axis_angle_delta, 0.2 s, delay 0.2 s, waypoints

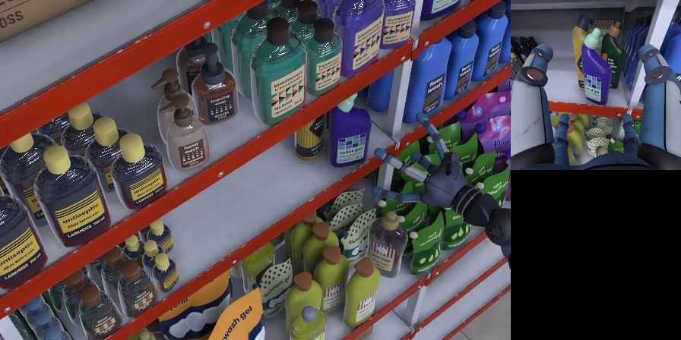R 428 198 1277, 99 11 -6, 4 -71 -71, 150, tips 0 -86 147, 86 0 147, 0 86 147, -86 0 147. Base. Camera -203 984 2628, 47 -33 -82, -61 -79 -4

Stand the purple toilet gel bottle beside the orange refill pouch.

position: 2.0 1.0 -1.0; rotation: -0.09 -0.01 -1.00 1.0; thumb: 0.0 0.0 0.0; index: 0.0 0.0 0.0; middle: 0.0 0.0 0.0; ring: 0.0 0.0 0.0
